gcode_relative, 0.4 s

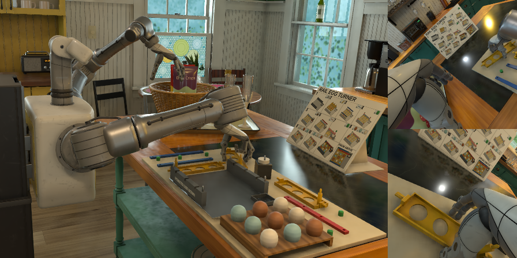R 702 35 28, 0 0 -100, 95 -31 0, 68, tips 12 8 134, 25 93 135, 6 93 135, -11 43 72. L 543 361 296, 0 0 -100, -94 34 0, 104, tips 9 10 133, 25 -112 135, 6 -113 135, -11 -113 131. Base. Camera -146 -1255 561, 44 86 -27, 89 -44 4

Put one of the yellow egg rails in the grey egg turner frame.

T1 G91 G1 X0.3 Y-0.2 Z-0.3 A0.0 B0.0 C0.0 S57.6
T1 M100 (thumb) 1.1 5.3 -0.2
T1 M100 (index) -0.2 -5.1 0.0
T1 M100 (middle) 0.0 -5.2 0.0
